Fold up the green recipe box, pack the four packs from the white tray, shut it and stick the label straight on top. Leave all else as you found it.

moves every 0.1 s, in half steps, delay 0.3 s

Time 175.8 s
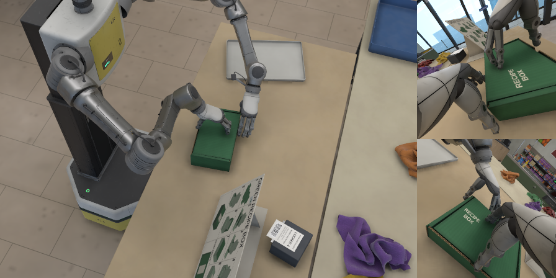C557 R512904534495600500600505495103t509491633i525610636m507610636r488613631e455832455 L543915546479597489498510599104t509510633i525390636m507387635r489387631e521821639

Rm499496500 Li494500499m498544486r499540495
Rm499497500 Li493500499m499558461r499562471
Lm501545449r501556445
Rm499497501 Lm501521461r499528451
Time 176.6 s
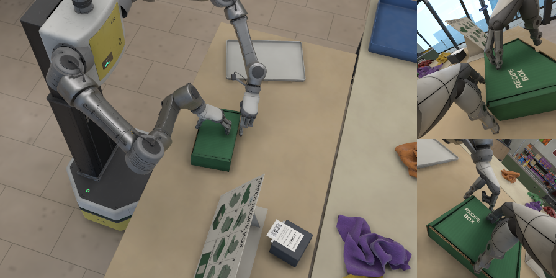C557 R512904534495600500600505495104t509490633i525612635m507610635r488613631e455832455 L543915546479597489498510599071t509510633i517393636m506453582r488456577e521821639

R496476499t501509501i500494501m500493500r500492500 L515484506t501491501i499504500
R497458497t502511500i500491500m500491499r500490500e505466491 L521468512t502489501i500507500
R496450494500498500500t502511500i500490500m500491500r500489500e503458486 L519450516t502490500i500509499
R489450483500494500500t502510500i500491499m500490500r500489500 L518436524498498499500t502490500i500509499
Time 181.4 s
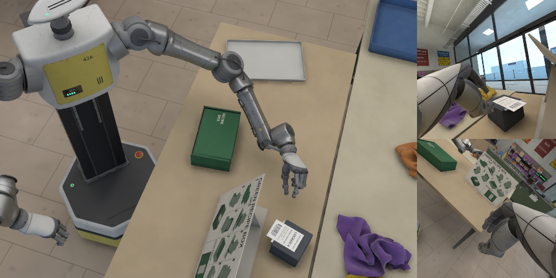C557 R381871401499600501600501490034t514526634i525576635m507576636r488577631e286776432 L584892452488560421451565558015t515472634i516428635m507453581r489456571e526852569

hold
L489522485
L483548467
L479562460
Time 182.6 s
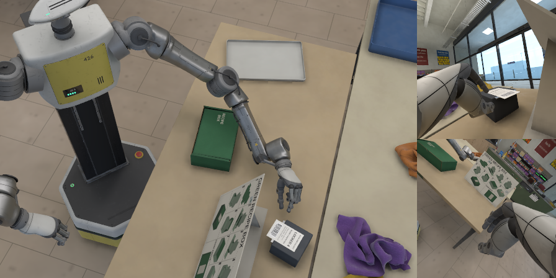C557 R381871402499600501600501490034t514526634i525576635m507576636r488577631e286776432 L580905444488560421451565557015t515472634i516428635m507453581r489456571e521860557

L479514470
L480506473
L483502478
L484496481
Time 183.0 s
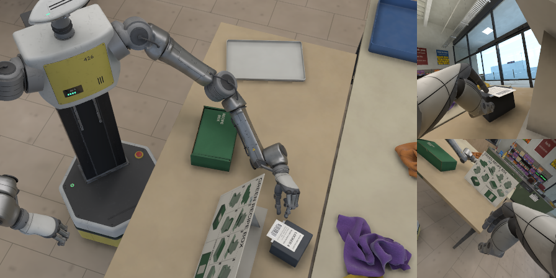C557 R382871401499600501600501490034t514526634i525576635m507576636r488577631e286776432 L577908437488560421451565557015t515472634i516428635m507453581r489456571e518862551

L484496481
L485494483
L489492489
L493492495
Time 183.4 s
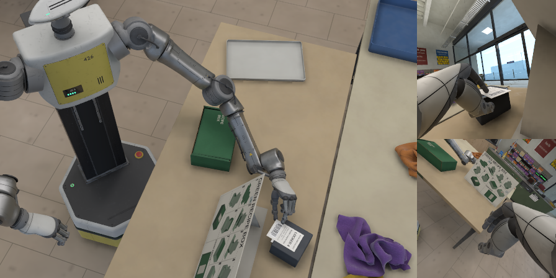C557 R381871402499600501600501490034t514526634i525576635m507576636r488577631e286776432 L574909433488560421451565557015t515472634i516428635m507453581r489456571e517863548

L496496500
hold
hold
hold
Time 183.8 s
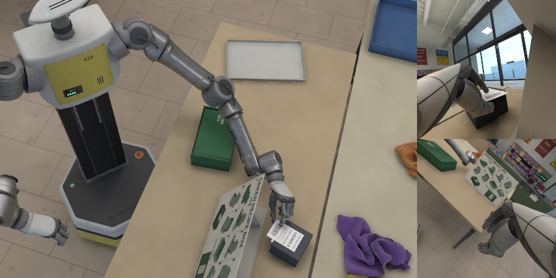C557 R381871402499600501600501490034t514526634i525576635m507576636r488577631e286776432 L572908431488560421451565558015t515472634i516428635m507453581r489456571e516863547

hold
L497496501
hold
hold
L497498501
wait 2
Lt500497500i500504500
Lt501496500i501505500
Lt501496500i501505500
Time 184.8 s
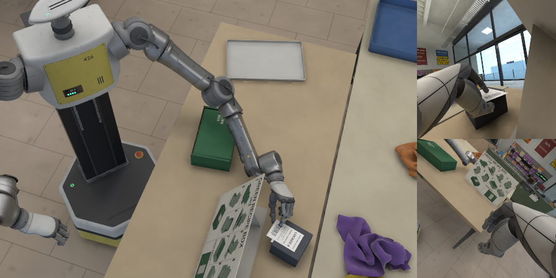C557 R381871401499600501600501490034t514526634i525576635m507576636r488577631e286776432 L572908430488560421451565557015t515472634i516428635m507453581r489456571e516863547

Lt500496500i500505500
Li500505500
Lt500497501i500505500
Lt501497500i501506500
Lt501496500i501505500
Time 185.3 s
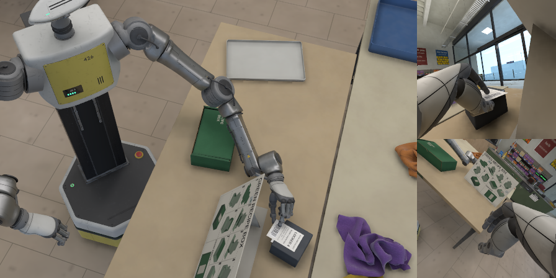C557 R381871401499600501600501490034t514526634i525576635m507576636r488577631e286776432 L572908430488560421451565557007t516467634i517434636m507453581r489456571e516863547

Lt501495500i501506500
Li501505500
Li500501500
Lt501486495i502516494m500500498r500500499
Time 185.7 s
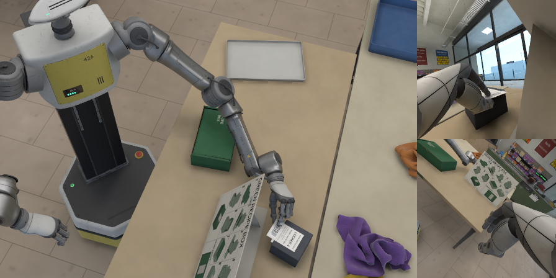C557 R381871401499600501600501490034t514526634i525576635m507576636r488577631e286776432 L572908430488560421451565557000t516463634i518440636m507453581r489456571e516863547

Lt503471487i505529484m500500496r500500497
Lt505460478i508537476
Lt505461478m500500497r500500497
Lt505463480i508539476m500500497r500500497
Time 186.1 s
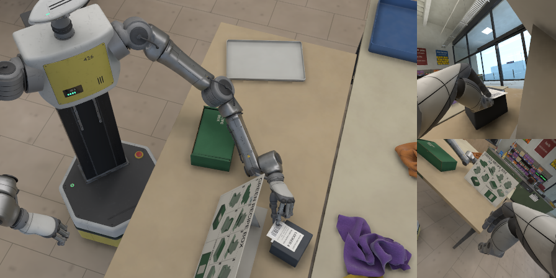C557 R381871402499600501600501490034t514526634i525576635m507576636r488577631e286776432 L572908430488560421451565557000t517461634i518445635m507453580r489456571e516863547

Lt504464481m500500497r500500497
Lt504464481m500500497r500500497
Lt504465481i508539475m500500497r500499497
Lt504465481m500500497r500499497
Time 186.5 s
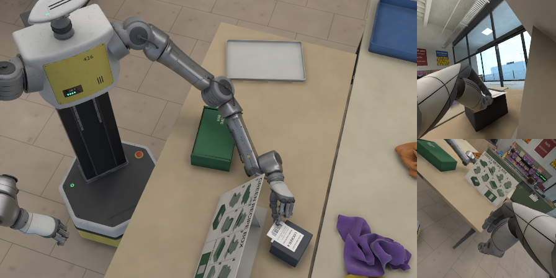C557 R381871402499600501600501490034t514526634i525576635m507576636r488577631e286776432 L572907430488560421451566557000t517457633i519445635m507453575r489456567e516863547

Lt504465481m500500497r500499497
L499498504t504464481m500500497
L499486504t504464481m500499497r500499498
L499476502t504464481
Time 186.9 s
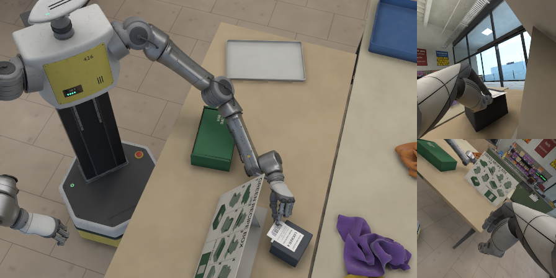C557 R381871401499600501600501490034t514526634i525576635m507576636r488577631e286776432 L572907430488560421451566557000t517457633i519445635m507453571r489455563e516863547

L499470504t504465481i508539475m500499499r500498499
L499462504t504465481
L503456503t503469484i507536478
L506452500t502477490i506530484m500499499r499500499
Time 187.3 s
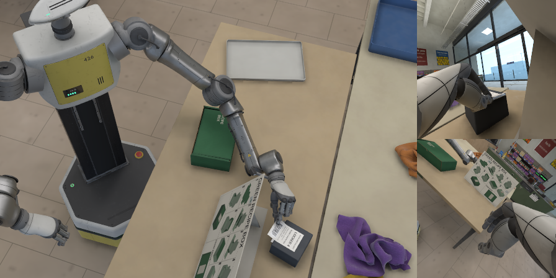C557 R382871401499600501600501490034t514526634i525576635m507576636r488577631e286776432 L573904430488560421451566557000t518456633i519445635m507452568r489454560e518862550

L507452498t500485494i504522490m500499498r499499499
L509448504t500487495i503519491m500499499r500500499
L510446508t500487495
L513446516t500486495m500500501r500501501
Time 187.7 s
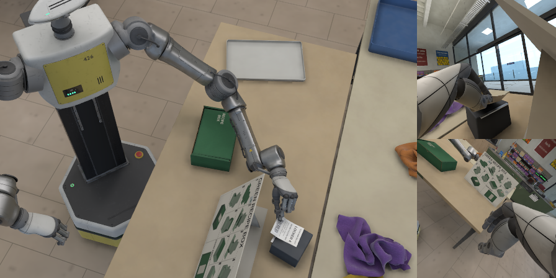C557 R381871402499600501600501490034t514526634i525576635m507576636r488577631e286776432 L574895430488560421451565558000t518456633i518446635m507451567r489453560e521858553

L515446523t500486495
L519452535t500486495
L522462549t500484493i502521490
L523474563t501486494i502519491
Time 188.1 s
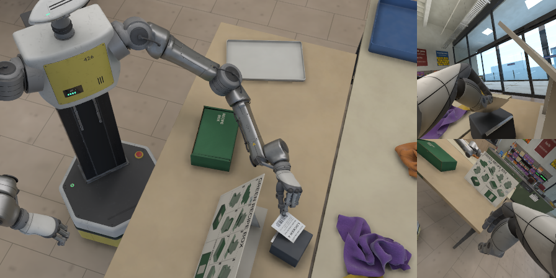C557 R381871402499600501600501490034t514526634i525576635m507576636r488577631e286776432 L576885432488560421451565558000t518456633i520446635m507451567r489453560e525853558

L525484574t500486495
L526490581t501484494i504521491
L527492584t501479492i505524488
L521492566t502475489i506528485
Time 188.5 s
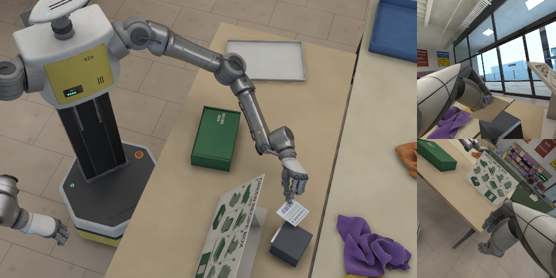C557 R382871402499600501600501490034t514526634i525576635m507576636r488577631e286776432 L581878442488561421451565558000t517457633i518446635m507451567r489454560e529848569

Lt503471486i507531482
L500498506t503468483i507535478
Lt502475488i506528484
Lt501483493i504521490m500500499r500499499
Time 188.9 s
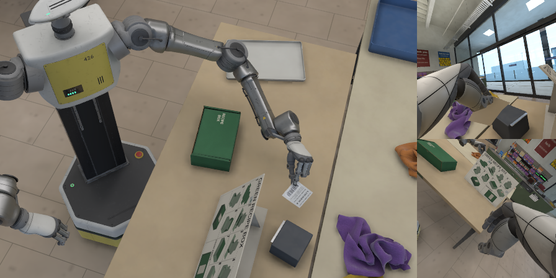C557 R382871402499600501600501490034t514526634i525576635m507576636r488577631e286776432 L587877457488560421451565557000t517457633i518447635m507451567r489454560e530844578

R517500511500496500500 L485498522497498501500t500486495i503518492
R551504524500488500500 L465496557493496506500t500486495
R575508534500482500500 L446498582490496509500t501484493i504521490m500501501
R584510537498480499500 L440496588488496508500t501479491i504525487r500501501
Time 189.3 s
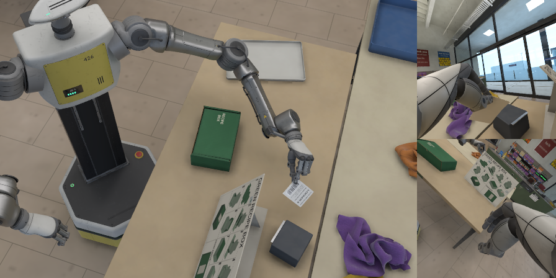C557 R382871401499600501600501490034t514526634i525576635m507576636r488577631e287776431 L586877457488560421451565557000t517457633i518446635m507451567r489453560e529844580

R584510537499480497500e577510457 L434498582486496509500t502475489i506528485
R583510535499480497500e580508460 L427498570486494509500t502471486i506531482
R583510535501482498500e583510464 L417500558487494510500t503468484i507534479
R581510534500482500500 L409500546487496510500t504464481i509537476
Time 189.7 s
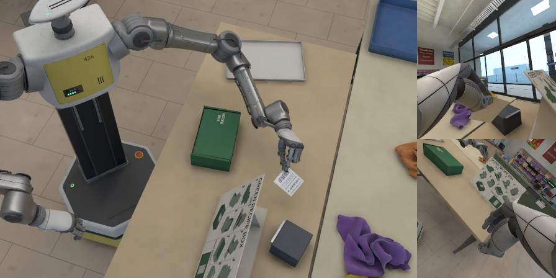C557 R398873408499600501600501503034t514526634i525576635m507576636r488577631e301778422 L576876473488554417445566551000t517457633i518447635m507452567r489453560e519852601

R583508535498480499500 L401498539485496511500t503465481i508537475
R583508535499480497500 L397500533485496511500t503465481
R582510536501480498500 L397500527487496510500t503465481
R581510536501480498500e594510485 L397500518487496510500t503465481
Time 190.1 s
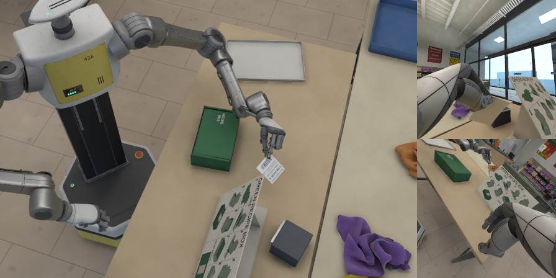C557 R415875415498600501599502517034t514526634i525576635m507576636r488577631e318780416 L559876484488546412438566543000t517456633i518447635m507452568r489454560e501866614

R581508534499482497500 L396502507486496509500t503465481
R583508535499482497500 L396504498486496509500t503465481
R583510535498480499500 L395502489487496510500t503465481
R583510535498480499500 L395504483487496510500t503465481
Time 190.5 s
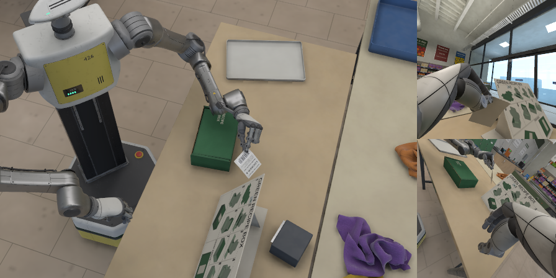C557 R433878422499600501595501531034t514526634i525576635m507576636r488577631e337783412 L538876489489537408432565534000t518456633i518447635m507452568r489454560e478881617

R581508534501482498500e582532504 L397504477487496510500t503468483i508535478
R581508536501482498500e583534509 L397504477487496510500t503467482i508536477
R582508536499480497500e581540512 L395504476487496510500t503468483i508535478
R583508535499480497500e581544517 L395504476487496510500t503467482i508536477
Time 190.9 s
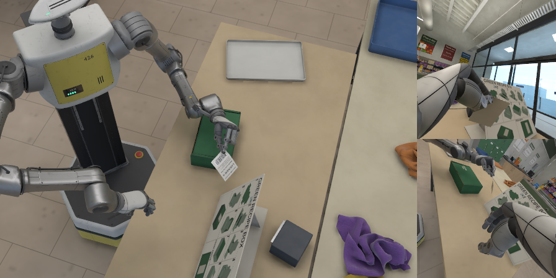C557 R451880429499600500590501544034t514526634i525576635m507576636r488577631e355789412 L517877486490528405426562526000t518456633i518447635m507452568r489454560e453892611

R564506527499486497500 L417504481491498507500t503465481i508538475
R530502516498494499500 L459500490495500502500t503465481
R507498505498498499500 Lt503465481
R498498499 Lt502472486i507532481
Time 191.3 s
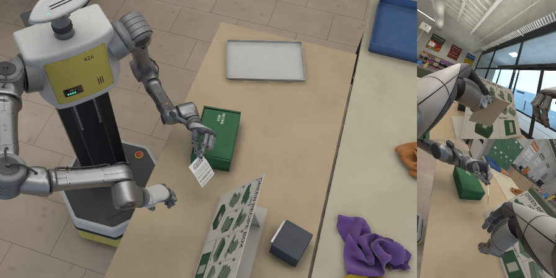C557 R469882437500600501583500556035t514526634i525576635m507576636r488577631e371797415 L496878481493519402421558518000t518456633i518447635m507452568r489454560e428896603

L499500502t500479491i504525487m500499498r500499499
Lt499486495i503518492m500499499
Lt499486495
Lt499486495m500500501
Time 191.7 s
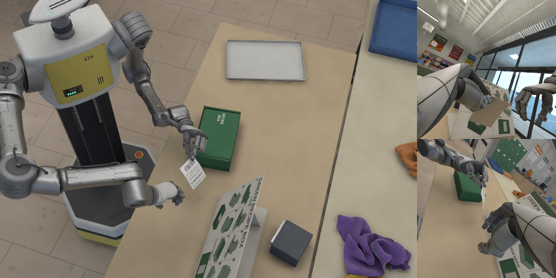C557 R471883437500600500582500558035t514526634i525576635m507576636r488577631e372797416 L493878480492518402421558517000t518456633i518447635m507452567r489454560e427896603

L499500502t500485494r500501501
R497498501 Lt500485494
Lt500485494
L497498501t500485494
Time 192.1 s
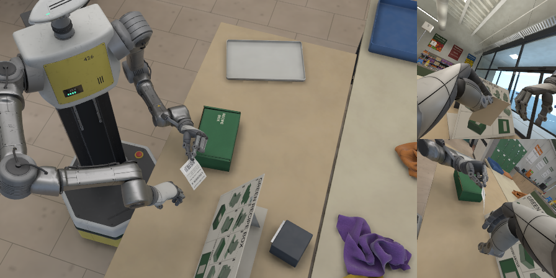C557 R471883437500600500582500558035t514526634i525576635m507576636r488577631e372797416 L493878480492518402421558517000t517457633i519447635m507451567r489453559e428896604

R497498501 Lt500485494
Lt500485494
Lt500485494 B500500508
R497498501 Lt500485494 B501501523
Lt500485494 B501503539
Lt500485495 B501504553
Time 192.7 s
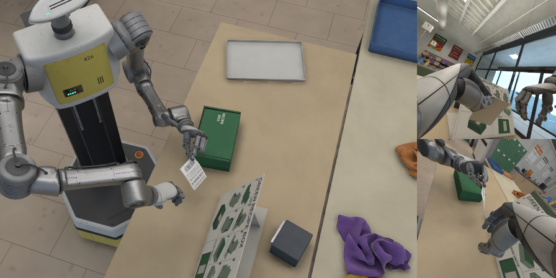C557 R472883438500600500581500558035t514526634i525576635m507576636r488577631e373797415 L494878481493518402421559517000t517457633i519447635m507451567r489454560e427896604

Lt500485495 B501504564
Lt500485495 B501504570
Lt500485494 B501505573
Lt500485494 B501505571
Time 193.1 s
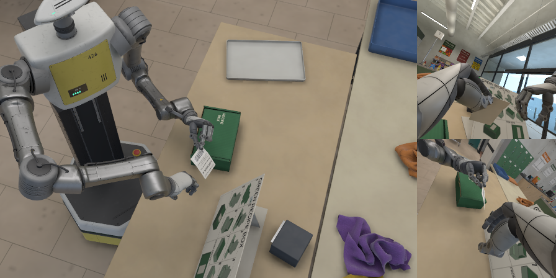C557 R489883452500600500572500569035t514526634i525576635m507576636r488577631e394797416 L505878498507518402419558505000t517457633i519447635m507451567r489454560e421896610

Lt500485494 B502504564
Lt500485494 B501503554
Lt500485494 B501503541
Lt500485494 B500502525
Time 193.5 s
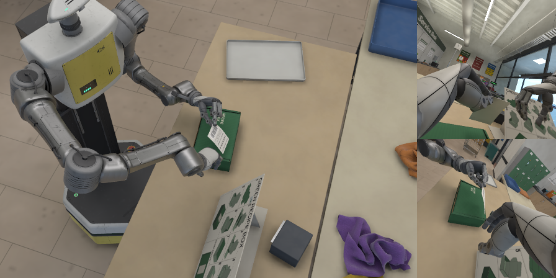C557 R509883477500600500557500582035t514526634i525576635m507576636r488577631e424797422 L516878525526518405420558489000t517457633i519447635m507451567r489454560e411896618

Lt500485494
Lt500485494
Lt500485494
Lt500485494
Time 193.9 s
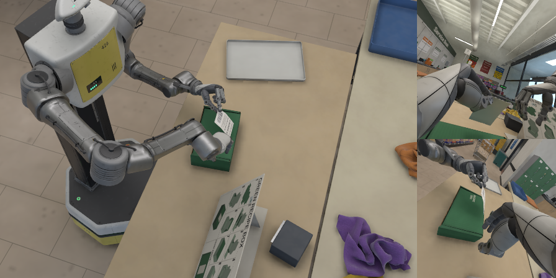C557 R516883488500600500550500587035t514526634i525576635m507576636r488577631e435797427 L518878537534518408421558482000t517457633i519447635m507451567r489454560e407896621

Lt500485495
Lt500485495
Lt500485495
Lt500484494
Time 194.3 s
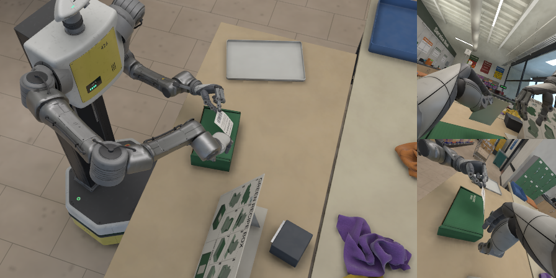C557 R516883488500600500550500587035t514526634i525576635m507576636r488577631e435797426 L518878536534518408421558482000t517457633i519447635m507451567r489454560e407896621

Lt500484494
Lt500485494
R499498502 Lt500485494
R505500519500498500500 L497510503t500485494
R514504542500494500500 L495524502500498500500t500485494
R519506557500492500500 L494530504t500485494
R520506559500494500500 L495530502t500485494
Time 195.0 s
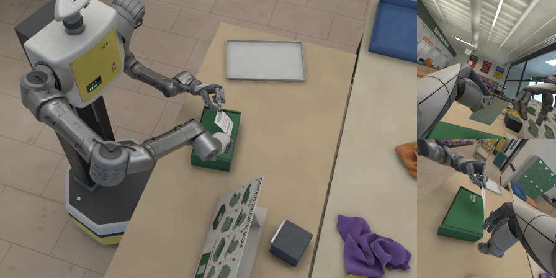C557 R516883488500600500550500587035t514526634i525576635m507576636r488577631e436797427 L518878536534518408421559482000t517457633i519447635m507451567r489454560e407895621

R519506557500494500500e536512540 L495526502t500485494
R519508557501494498500e536510540 L493524502t500485494
R517508556501494498500 L489520502501500503500t500485494
R515510555499494497500 L484518502500500504500t500485495
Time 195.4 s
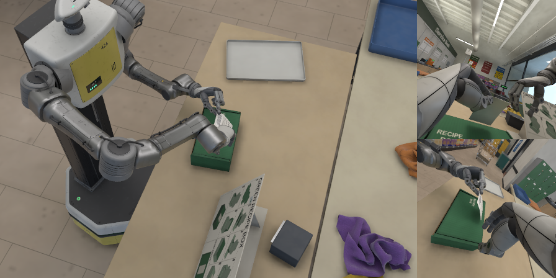C557 R520884499499600500546500589035t514526634i525576635m507576636r488577631e443801435 L518885537535518408421558481000t517457633i519447635m507451567r489454560e406895622

R512512556 L480516503500500504500t500484494
R509518555500496500500 L480516503502500505500t500484494
R504520551 L481518504502500505500t500484494
R500524549e519510535 L482520502502500507500t500484494
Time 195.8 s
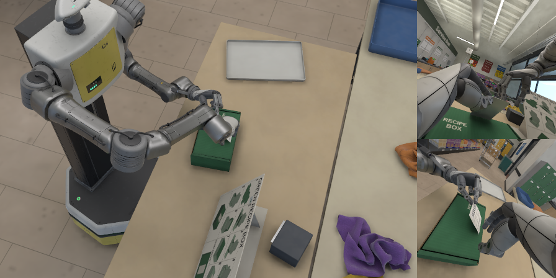C557 R525887511500600500542500591035t514526634i525576635m507576636r488577631e449803443 L515889537535519408420557481000t517458633i519447635m507451567r489454560e403894623

R499524542 L484520502501500509500t500484494
R496524537 L484520502503500510500t501484494
R492524527 L486522503503500510500t501484494
R491522518 L487522501503500508500t501484494
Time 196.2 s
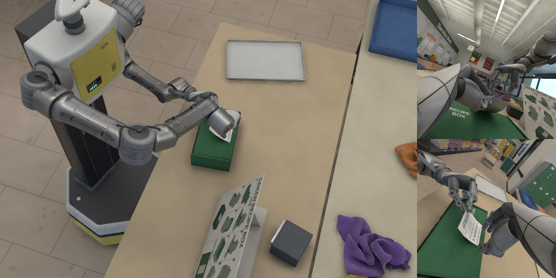C557 R526892522499600500540500592035t514526634i525576635m507576636r488577631e454806451 L512893538534522408417553482000t517458633i519447635m507451567r489454560e399892623

R489522513 L487522501502500507500t501484494
R490520509 L489522502501500509500t501484494
R493512506 L491514501502500507500t501484494
Lt501484494
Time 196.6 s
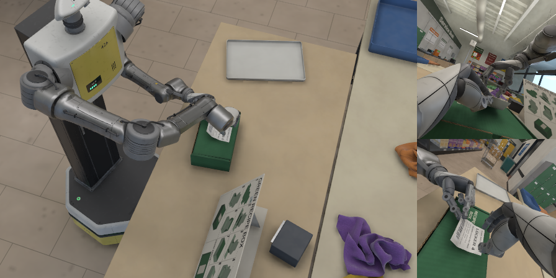C557 R525897527499600500540500592035t514526634i525576635m507576636r488577631e455809454 L509899538532525409414548483000t517458633i519447635m507451567r489454560e397891623

R496500500 Lt501484494
Lt501484494
Lt501484494
Lt501484494
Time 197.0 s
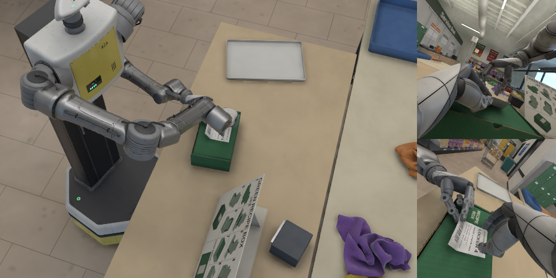C557 R524899528500600500540500592035t514526634i525576635m507576636r488577631e455810455 L508901539532527409412545483000t517458633i519447635m507451567r489454560e396891622

R496502499 Lt501484494
R494516498 Lt501484494
R493526497 Lt501484494
R494526498 Lt501484494
R496520500 Lt501484494
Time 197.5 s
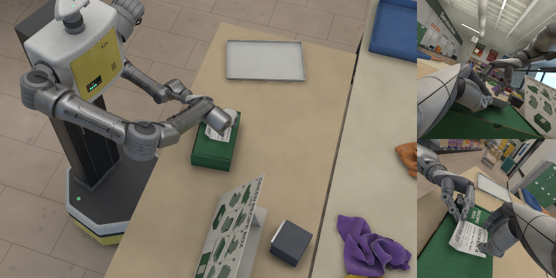C557 R524901528500600500540500592035t514526634i525576635m507576636r488577631e455811455 L508901539532527409412545483000t517458633i519447635m507451567r489454560e396891622

R497518501e502512507 Lt501484494
R496518500 L497500501t501484494
Lt501484494
Lt501482493i503519491
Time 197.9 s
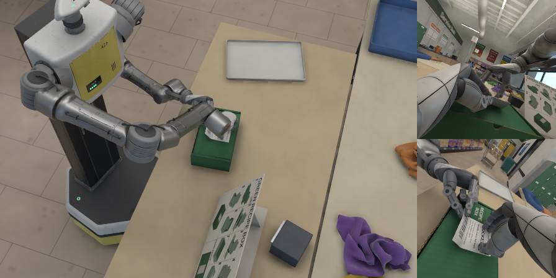C557 R524905528500600500540500591035t514525634i525575635m507575635r488577631e455814456 L508901539532527409412545483000t517458633i519447635m507451567r489454560e396891622

Lt501484494i503518492
Rm500502501 Lt501484494
Ri500502500 Lt500490497i502511496
Ri500502501 Lt500498499i501502499
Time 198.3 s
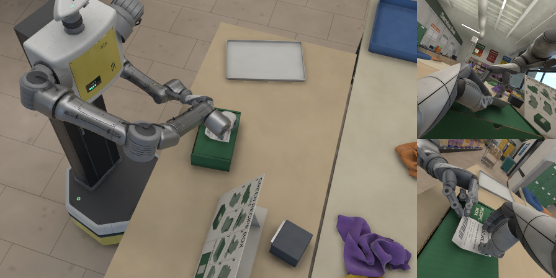C557 R524905528500600500540500591035t514524634i525575635m506575635r488577631e455814456 L508901539532527409412545483000t517458633i518447635m507451567r489454560e396891622

Rt500502501 Lt500501500i500499500
Rm500503502
Rt500502500i501503501 Li500497500
Lt500500499
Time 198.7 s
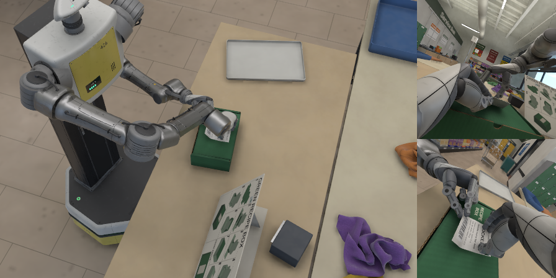C557 R524905528500600500540500591035t514524634i525575635m506575635r488577631e455814456 L508901539532527409412545483000t517460634i519448635m507451567r489454560e396891622

R496518499 Lt500503499i499490501
Lt499508499i498483499m500501505r500502504
Rt500502500 Lt498511500i497480499m500502508r501503507
Ri501503500m500503502 Lt498510501i498490500m500501505r501502508
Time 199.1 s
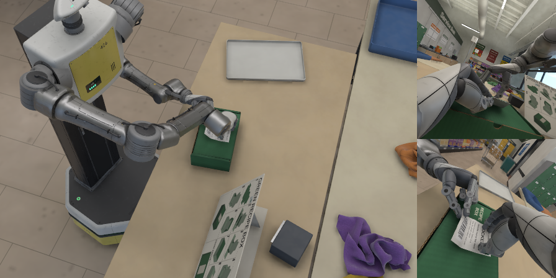C557 R524905528500600500540500591034t514525634i525575636m506575635r488577631e455814456 L508901539532527409412545483000t517462633i519446635m507451567r489454560e396891622

Rm500504502 Lt498508501i499498501m500501506r500501506
Ri501504500 Li500503501m500500506r500500504
hold
Ri500502501
